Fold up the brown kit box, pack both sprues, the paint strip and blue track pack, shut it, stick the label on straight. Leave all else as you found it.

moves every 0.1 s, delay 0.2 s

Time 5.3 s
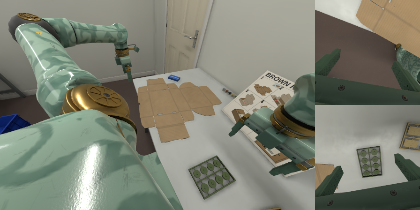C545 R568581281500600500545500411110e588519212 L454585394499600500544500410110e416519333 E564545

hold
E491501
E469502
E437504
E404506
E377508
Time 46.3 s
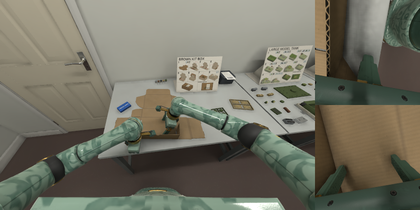C549 R508649332469595500500500600096e582587288 L472650300499600501500501400000e411603265 E500549

R500510498499500500500
R500511498
R500512498
hold
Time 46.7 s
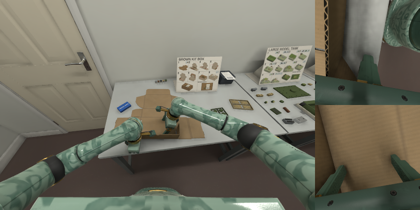C549 R508650333468595500500500600096e582587288 L472650300499600501500501400000e410603265 E500549

hold
L491498504499500499500
L483496507499499498500
L479497512
L478499517
L482500522
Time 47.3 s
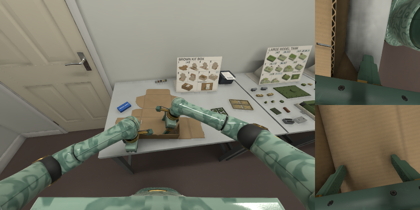C549 R508650333468595500500500600096e582587288 L469650301500600500501500400000e407602265 E500549

L487500526
L494500528500500499500
L501500529500500498500
L508500528500500495500
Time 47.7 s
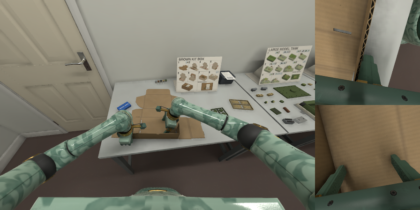C549 R508650333468595500500500600096e582587288 L461649310500600500501500400000e404599266 E500549

L513500525499500491500
L519499522496500489500
L524499519491500490500
L528499513488500494500
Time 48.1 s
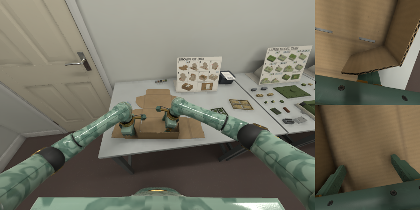C549 R508650333468595500500500600096e582587288 L464650321508600499501499400000e409598272 E500549

L530499506486501498500
L529500498489501500500
L528499492493500500500
L523500486496500500500e515504499
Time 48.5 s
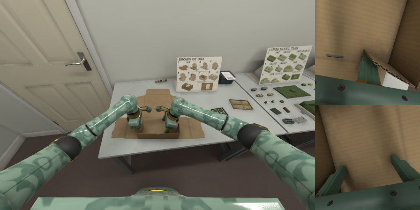C549 R508650333468595500500500600096e582587288 L475650327517597481499481402000e421596281 E500549

L516500484
L511500487
L506501491
L503501495
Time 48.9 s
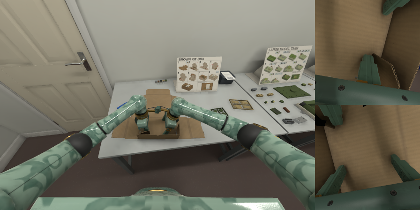C549 R508650333468595500500500600096e582587288 L484649322517595474499474403000e428597282 E500549

L501501501501500500500
L501500511505500500500
L501500521509499500500
L499499528511494500500
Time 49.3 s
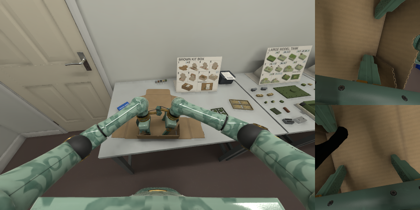C549 R508650333468595500500500600096e582587288 L487649319517595475499475403000e428598281 E500549

L495496530510489501500
L487493528507482503500
L481491527504476505500
L477491526502472506500
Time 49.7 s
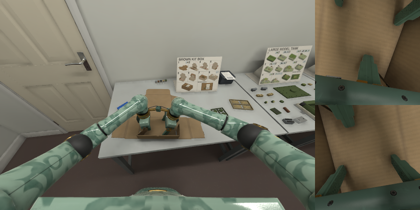C549 R508650333468595500500500600096e582587288 L486649329518598490507489401000e428597282 E500549

L474493525501470506500
L472496522500470505500
L472498520499470504500
L472500518498469504500e498496503
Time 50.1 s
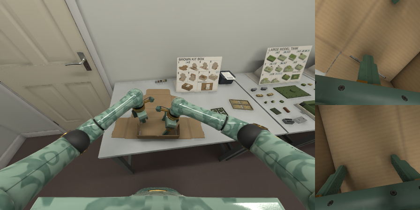C549 R508650333468595500500500600096e582587288 L477645340511599500547494412000e425593285 E500549

L472500517498469504500
L472499517499469503500
L472500518499469503500
L474502520499469503500
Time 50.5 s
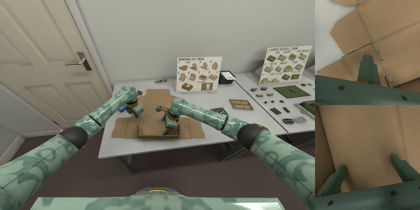C549 R508650333468595500500500600096e582587288 L464644348505600500582496443000e424591287 E500549

L477504522499471503500
L483508519500477502500
L491511515500485501500
L496512509500493500500
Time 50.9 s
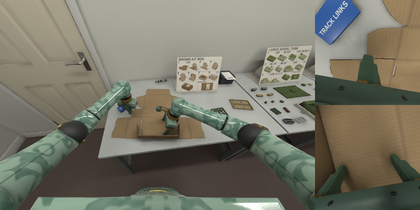C549 R508650333468595500500500600096e582587288 L453645356501600499599499487000e425587291 E500549

L499511504
hold
hold
hold
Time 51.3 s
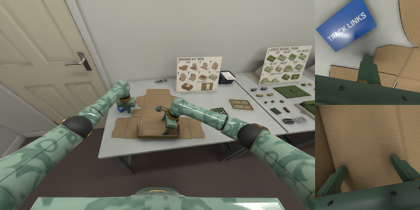C549 R508650333468595500500500600096e582587288 L450650360501600499600499501000e429584293 E500549

hold
hold
L500501501
L500502501
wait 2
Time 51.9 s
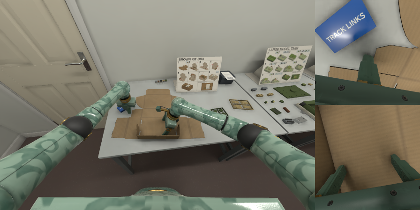C549 R508650333468595500500500600096e582587288 L450650360501600499600499501000e429584293 E500549

hold
L500502501
L500504501
L500505501
L500506501
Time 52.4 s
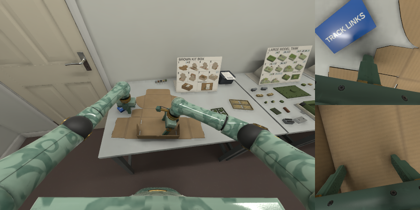C549 R508650333468595500500500600096e582587288 L450651360501600499600499501000e429584293 E500549

L500506501
L500501501
hold
hold
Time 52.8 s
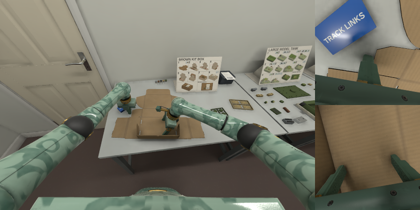C549 R508650334468595500500500600096e582588289 L450652361501600500600499500000e430584294 E500549

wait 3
R500513498
L502500501
L504500501
L505500501
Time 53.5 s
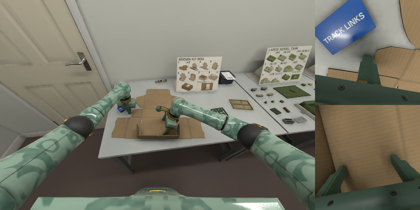C549 R508650333468595500500500600096e582587288 L450652361501600499600499500000e430584293 E500549

L505501501501499500500
L500501501500500500500
hold
hold
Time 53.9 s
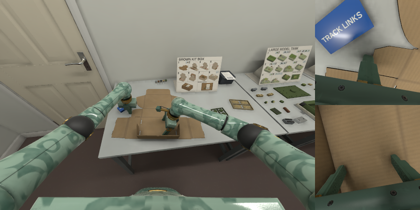C549 R509650333469595500500500600096e582587288 L452652361500600500600500501000e431584293 E500549

hold
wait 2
R500512498 L502500501501499500500
L504500500
L504498500
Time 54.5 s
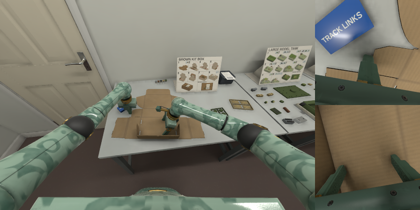C549 R508650333468595500500500600096e582587288 L451652361500600499600500501000e431584293 E500549

L504495500
L504492500
L505491500
L507489500
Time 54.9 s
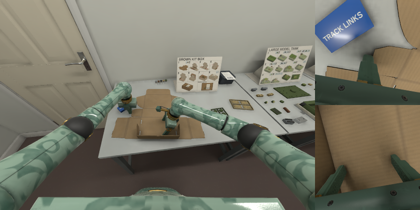C549 R509650333469595500500500600096e582587288 L452651360499600501600501502000e430585293 E500549

L508487500
L511486500
L513486500
L515487501
